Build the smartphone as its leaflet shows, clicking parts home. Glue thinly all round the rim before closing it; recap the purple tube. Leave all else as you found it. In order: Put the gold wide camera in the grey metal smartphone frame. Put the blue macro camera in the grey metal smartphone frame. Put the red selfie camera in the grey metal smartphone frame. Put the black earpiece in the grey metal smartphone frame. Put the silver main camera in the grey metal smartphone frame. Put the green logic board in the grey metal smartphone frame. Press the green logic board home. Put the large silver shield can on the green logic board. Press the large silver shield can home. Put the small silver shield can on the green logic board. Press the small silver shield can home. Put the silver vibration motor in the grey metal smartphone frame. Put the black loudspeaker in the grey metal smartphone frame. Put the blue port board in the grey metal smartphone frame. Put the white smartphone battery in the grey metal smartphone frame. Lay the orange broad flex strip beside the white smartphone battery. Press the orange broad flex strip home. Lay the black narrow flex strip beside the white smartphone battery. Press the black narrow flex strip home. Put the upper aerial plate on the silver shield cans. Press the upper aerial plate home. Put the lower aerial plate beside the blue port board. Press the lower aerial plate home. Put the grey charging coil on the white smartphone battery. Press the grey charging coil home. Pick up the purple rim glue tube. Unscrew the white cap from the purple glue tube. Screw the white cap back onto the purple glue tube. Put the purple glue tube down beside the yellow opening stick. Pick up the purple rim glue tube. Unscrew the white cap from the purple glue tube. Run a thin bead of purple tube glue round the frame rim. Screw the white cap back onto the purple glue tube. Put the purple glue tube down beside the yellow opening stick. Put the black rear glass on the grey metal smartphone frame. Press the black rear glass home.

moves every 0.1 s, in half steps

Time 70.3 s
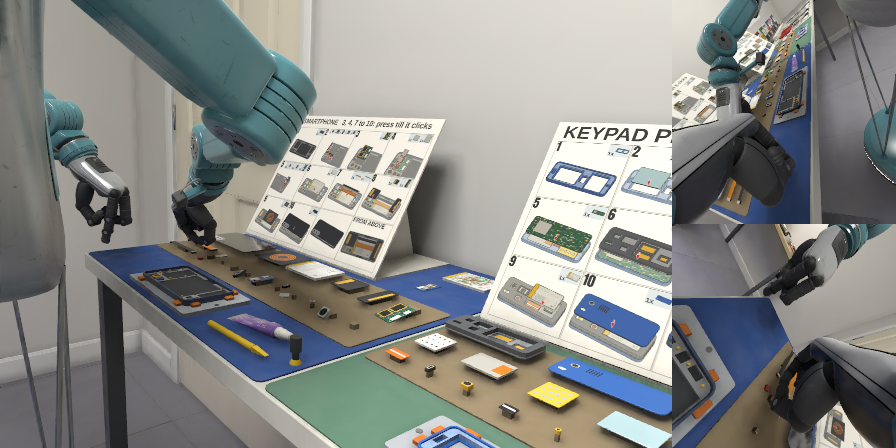C512 R442559480516594529426492567000t518539605i519552607m507543568e481501387 L402555473500600500403500526000t521456580i517452624m506456575e319471493

R500500500t500501500
R500500500
Ri500500499m499500501
Rt500498500i499504500m499500502
Rt500495501i499507501
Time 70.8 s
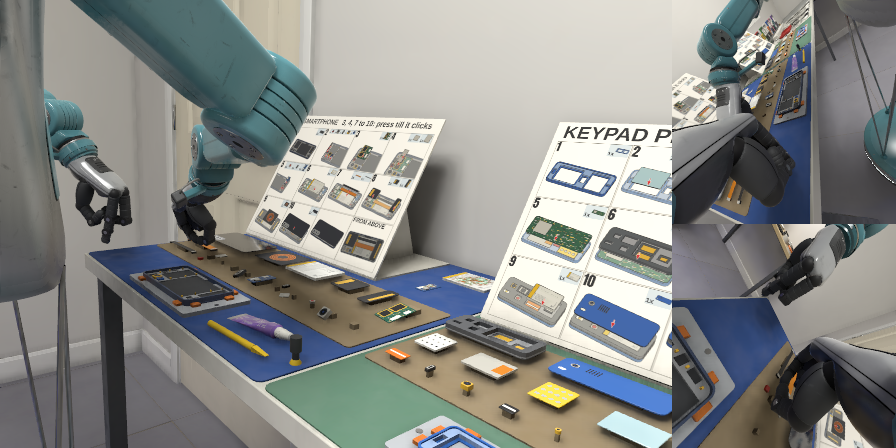C512 R442559480516594529426492567000t518538606i519554607m506543569e481501387 L402555473500600500403500526000t521456580i517452624m506456575e319471493

Rt500495501i499507501m500500502
Rm500500502
Rm500500502
Ri500501500m500500502
Rm500500502
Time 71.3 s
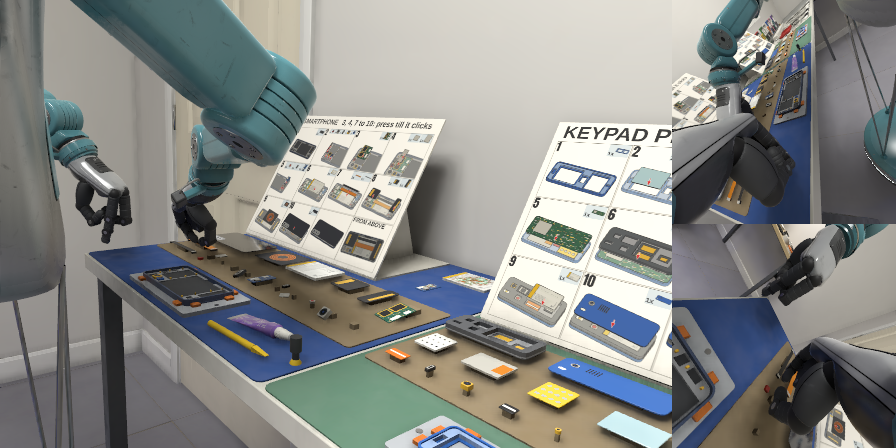C512 R442559480516594529426492567003t518534607i518560608m506543572e481501387 L402555473500600500403500526000t521456580i517452624m506456575e319471493

R500504504494498503500m500500502
R499510508486496503500m500500502
R499514510480496504500
R499514508480496504500
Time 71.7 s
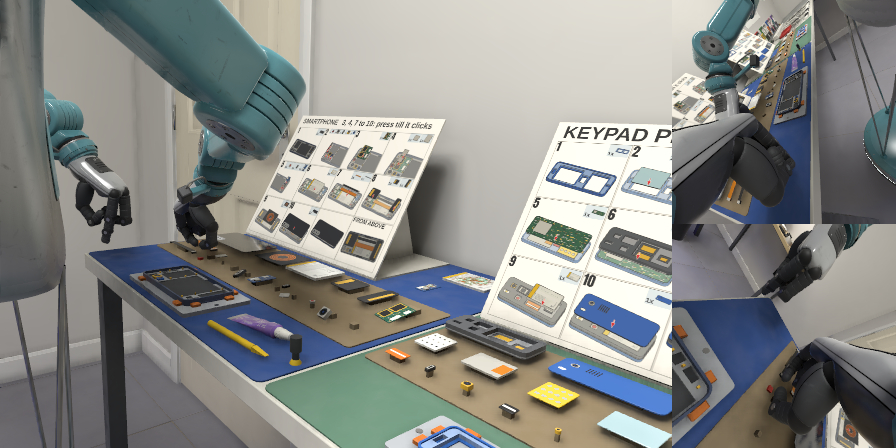C512 R442562481513597520425497566003t518534607i518560608m506543574e478499391 L402555473500600500403500526000t521456580i517452624m506456575e319471493

R499512506488496503500
R498514502496498502500
R498516500
R500516500
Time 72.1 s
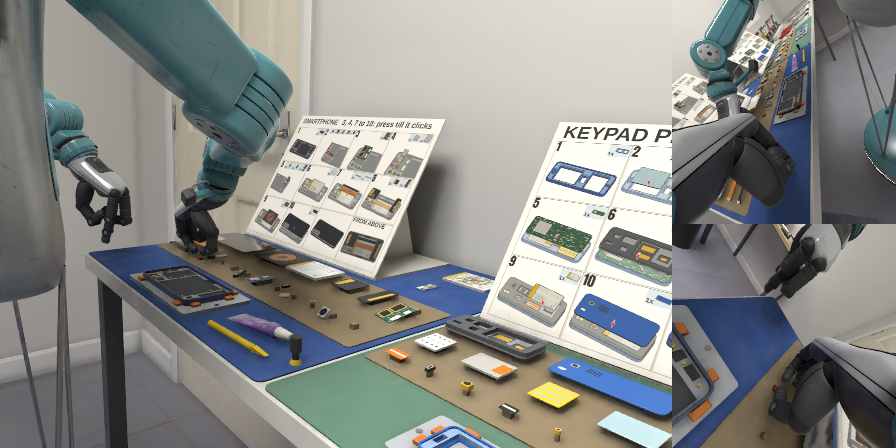C512 R441565481512598516424498565003t518534607i518560608m506543574e474499394 L402555473500600500403500526000t521456580i517452624m506456575e319471493

R500510500
hold
R500502500
hold
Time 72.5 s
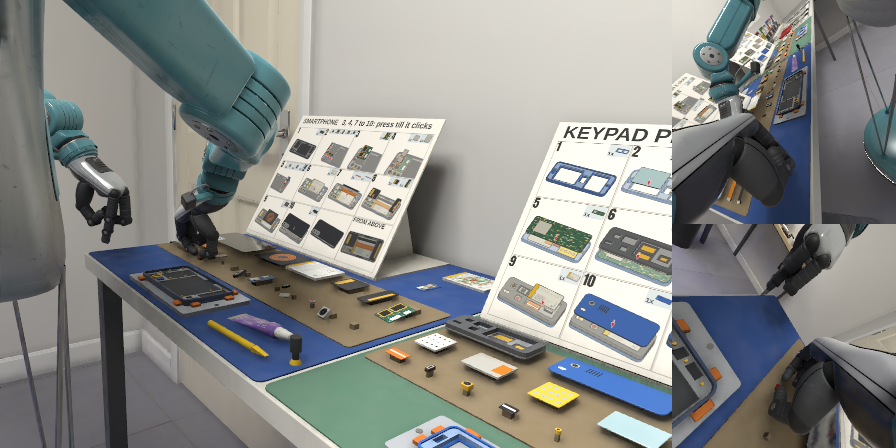C512 R441566481512598516424498565003t518534607i518560608m506543574e474499394 L402555473500600500403500526000t521456580i517452624m506456575e319471493

hold
hold
R500502502498500500500
hold
R500502500
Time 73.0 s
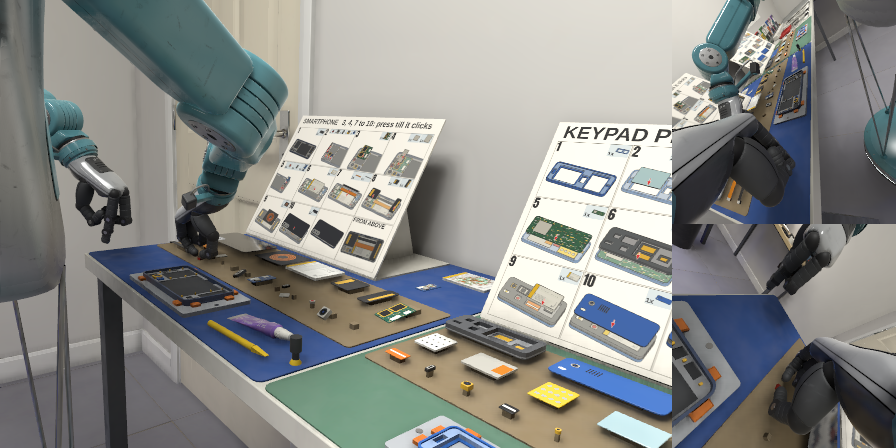C512 R441566482512598516424499565003t518534607i518560608m506543574e473499394 L402555473500600500403500526000t521456580i517452624m506456575e319471493

R500504500
hold
R500504500
R500504500
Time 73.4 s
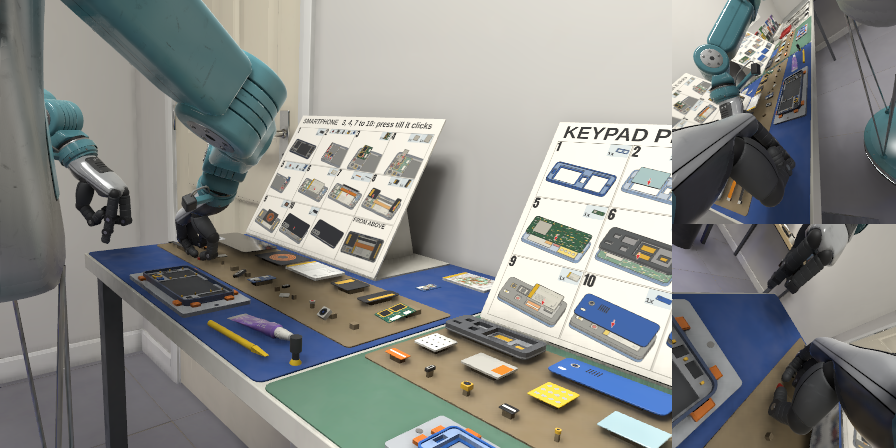C512 R441567482512598516424499565003t518534607i518560608m506543574e473500394 L402555473500600500403500526000t521456580i517452624m506456575e319471493

R500504500
R500504500
R500506500
R500500500
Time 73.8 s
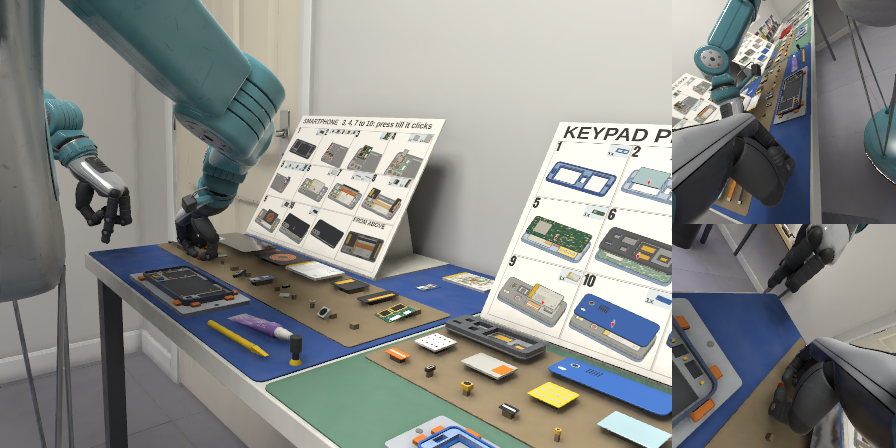C512 R441567482512598516424499565003t518534606i518560607m506543574e472500394 L402555473500600500403500526000t521456580i517452624m506456575e319471493

hold
hold
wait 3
R500498498i499501500
R500496498
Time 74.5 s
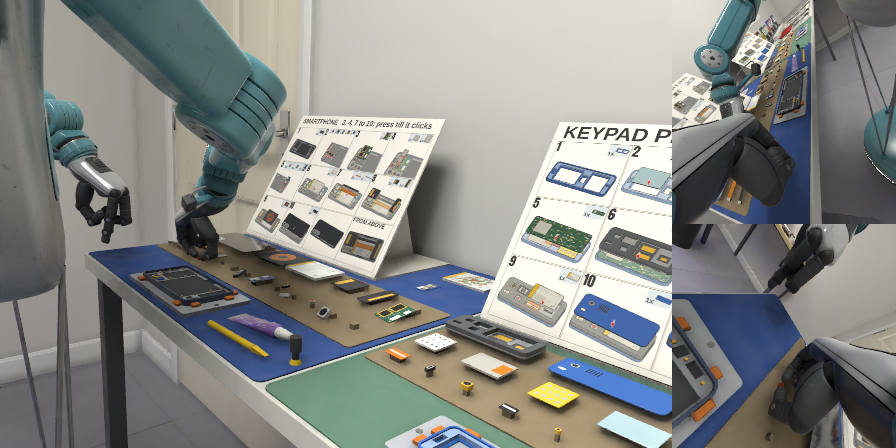C512 R441567481512598516424499565003t518534606i518561608m506543574e473500394 L402555473500600500403500526000t521456580i517452624m506456575e319471493

hold
hold
Ri500499500
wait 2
Rt500504500i501495500
hold
Ri501495500
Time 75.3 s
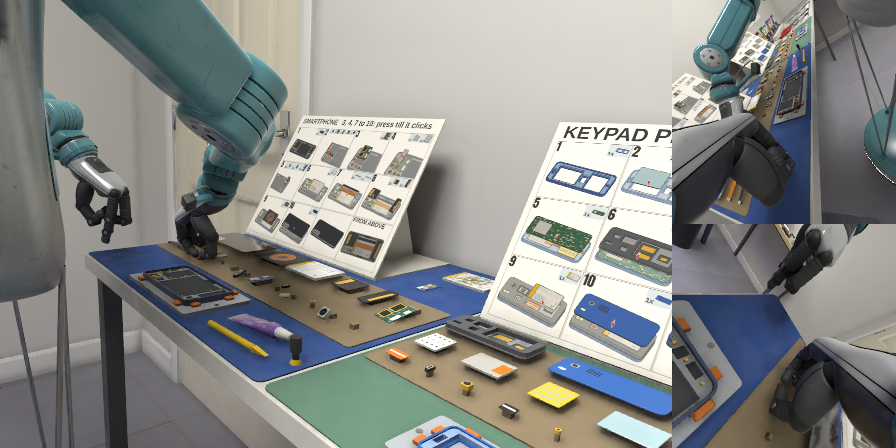C512 R441567481512598516424499565000t518536607i519557608m506543574e473500394 L402555473500600500403500526000t521456580i517452624m506456575e319471493

Rt500502500i500495500
Rt500499500i500497500
Rt500499498i500498498m500500499
Rt500500498m500500497
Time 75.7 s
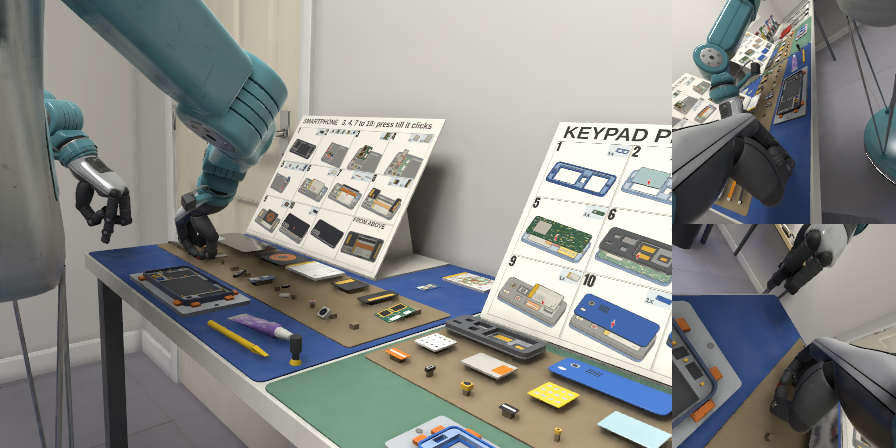C512 R441567481512598516424499565000t518536607i519554608m506543574e473500394 L402555473500600500403500526000t521456580i517452624m506456575e319471493

Rt500503498i500497498
Rm500500497
Ri500497500m500500497
Rt500503499
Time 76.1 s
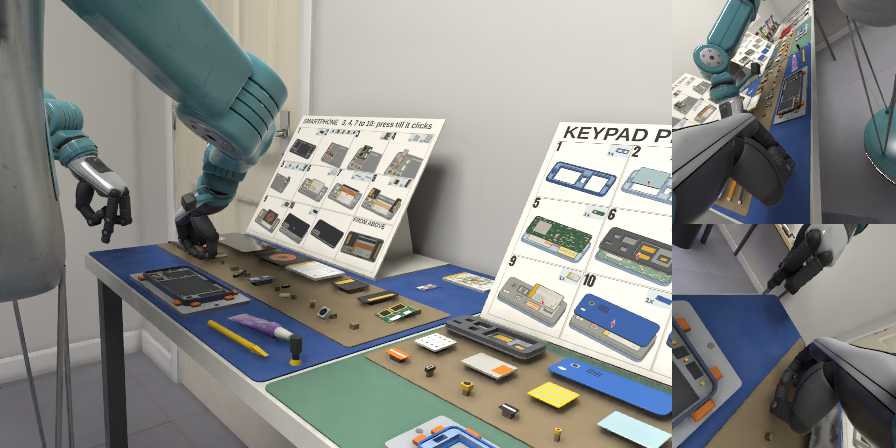C512 R441567481512598516424499565000t517536606i519554608m506543570e473500394 L402555473500600500403500526000t521456580i517452624m506456575e319471493

hold
R500496502
R500494502
R500490502
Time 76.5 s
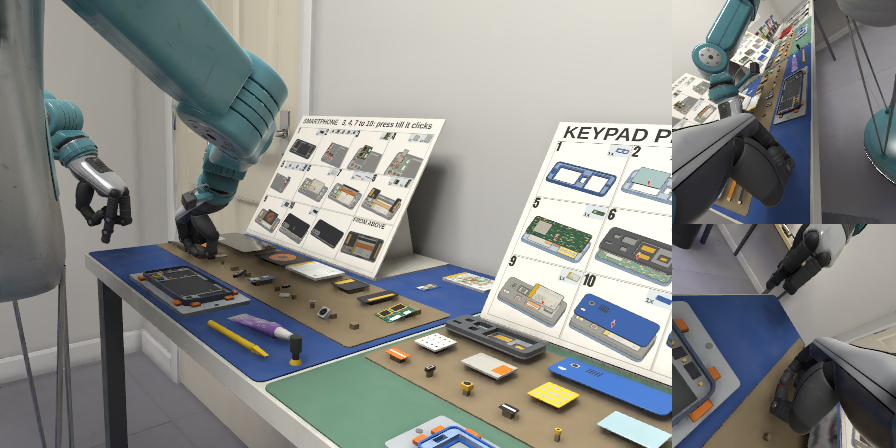C512 R441566482512598516424499565000t517536606i519554609m506543569e473499394 L402555473500600500403500526000t521456580i517452624m506456575e319471493

R502488500
R502484500
R500484500
R500490500
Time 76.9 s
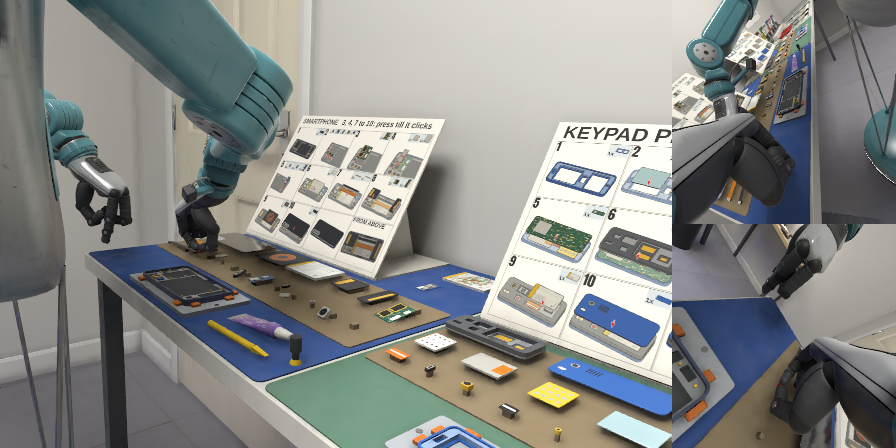C512 R441563482512598516424499565000t517536606i519554609m506543569e474498394 L402555473500600500403500526000t521456580i517452624m506456575e319471493

hold
hold
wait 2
R500492498500504504500
R502486498499508508500
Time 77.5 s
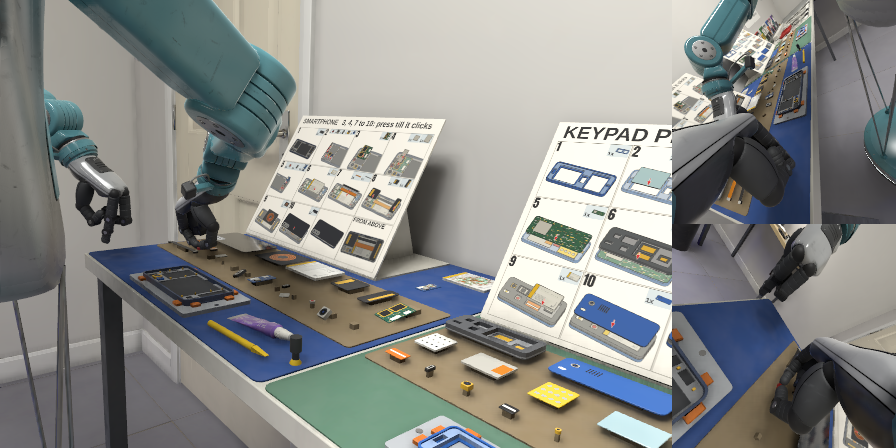C512 R441562481510598515425497566000t517536606i519554609m506543569e475498394 L402555473500600500403500526000t521456580i517452624m506456575e319471493

R504490498498514516500
R504496498496520523500
R506500497497524526500
R506500497497526526500
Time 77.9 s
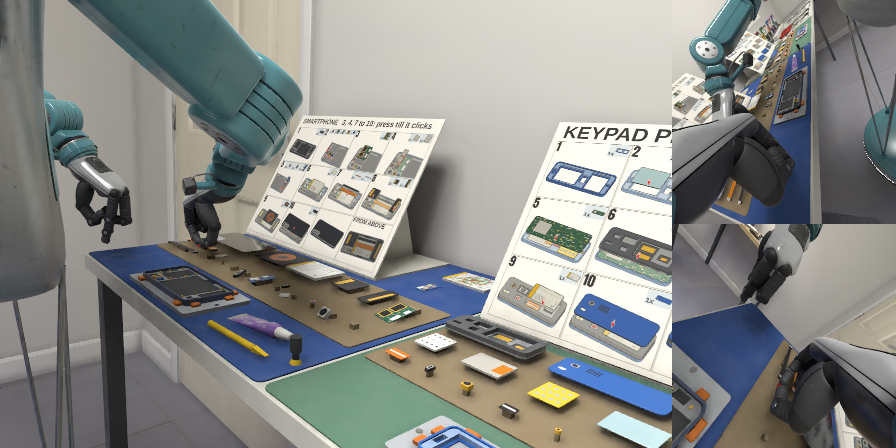C512 R442561481496599512437488577000t517536606i519554609m506543569e477500391 L402555473500600500403500526000t521456580i517452624m506456575e319471493

R506500495497526526500e514510480
R506500495497526528500e518504482
R506500495497524528500
R505504493497524528500
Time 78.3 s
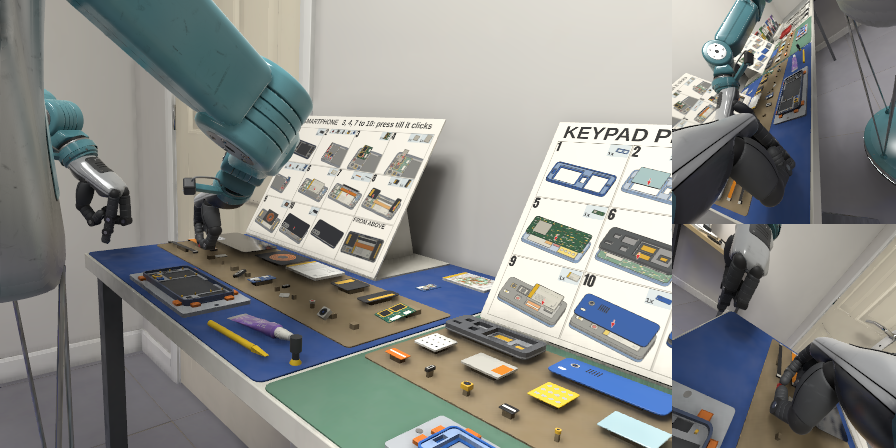C512 R442561480479597512455480587000t517536606i519554609m506543569e480502387 L402555473500600500403500526000t521456580i517452624m506456575e319471493

R505502493497526526500
R506502495497526526500t501502500i501497498m500501499
R506502495497524528500
R505504493497526528500
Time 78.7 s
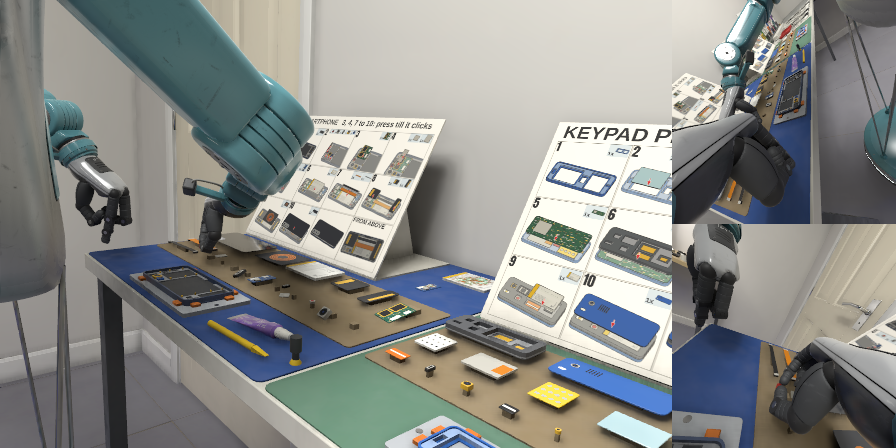C512 R443561479462591515477475594000t518535607i519553608m506544568e480507382 L402555473500600500403500526000t521456580i517452624m506456575e319471493

R505504493497526526500
R505502493497526526500
R503502494497524528500
R503504494497524528500
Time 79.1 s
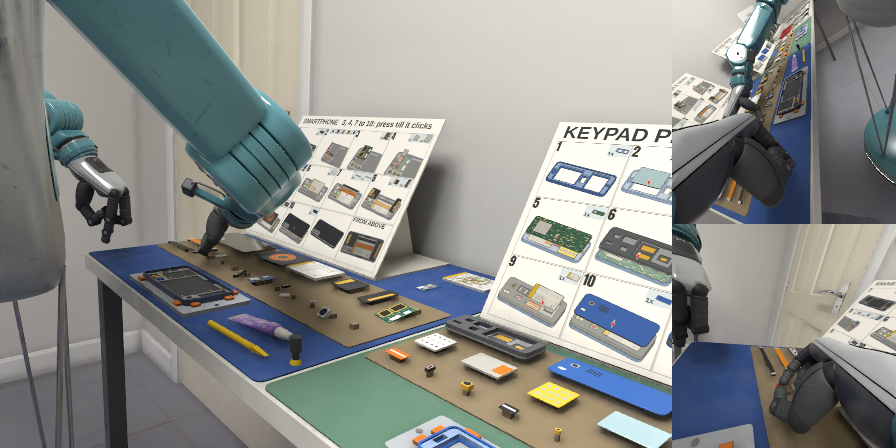C512 R443561478448583521499476597000t518535607i519553608m506544568e480511376 L402555473500600500403500526000t521456580i517452624m506456575e319471493

R503504494497526526500e499514476
R503504494497526526500
R505502493497526526500
R503504492497526528500
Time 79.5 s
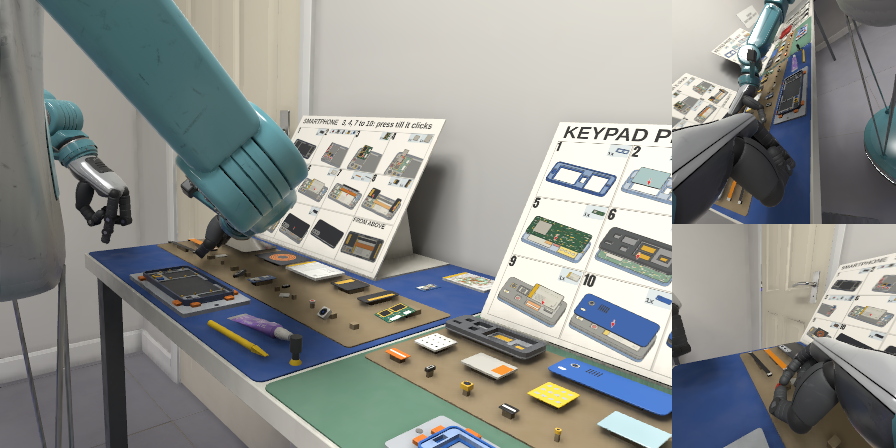C512 R444561477438572529522480596000t518535607i519553608m506544568e480514371 L402555473500600500403500526000t521456580i517452624m506456575e318471493

R503504494497526528500
R503504494497524526500
R501502494497524526500
R501504494497526526500
